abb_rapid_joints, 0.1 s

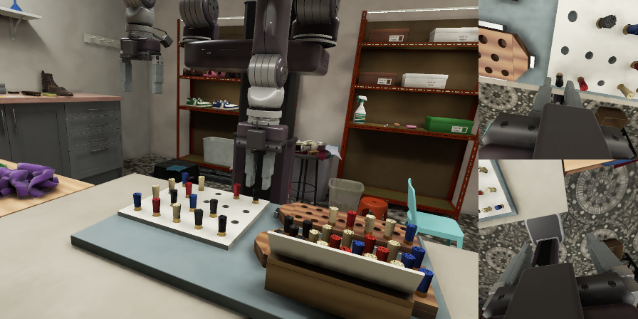R joints 3 22 24 129 0 6 -2, 317 -202 248, 0 0 -100, 0 -100 0, 94. L joints -3 47 46 85 0 1 3, 380 174 76, 1 0 -100, 1 -100 0, 25. Torso joints 901. Base. Camera 915 362 270, -88 -39 -25, -42 91 6
T_ROB_R: MoveAbsJ [2.7,21.5,23.9,129.1,-0.4,5.6,-2.4], vmax, fine, tool0;
T_ROB_R: g_MoveTo 94.0;
T_ROB_L: MoveAbsJ [-2.6,47.3,45.5,85.3,0.1,1.5,3.1], vmax, fine, tool0;
T_ROB_L: g_MoveTo 25.0;
Set_torso [900.8];
Set_base [0.0,0.0,0.0];

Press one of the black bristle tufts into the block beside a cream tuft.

T_ROB_R: MoveAbsJ [2.8,22.8,22.1,130.2,-0.2,5.0,-2.6], vmax, fine, tool0;
T_ROB_L: MoveAbsJ [-3.1,49.0,50.4,78.0,0.1,2.0,3.6], vmax, fine, tool0;
